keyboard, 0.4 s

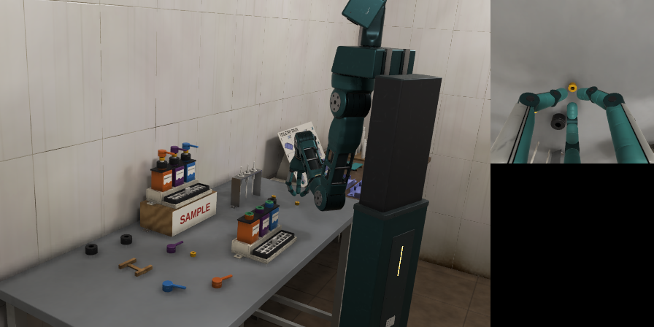R 252 648 1890, -1 100 0, -10 0 -100, 18, tips 0 -18 152, 15 9 152, -15 9 152. Base. Camera 702, 2 28 96, 100 -6 0

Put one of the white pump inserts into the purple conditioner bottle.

> r42 l1
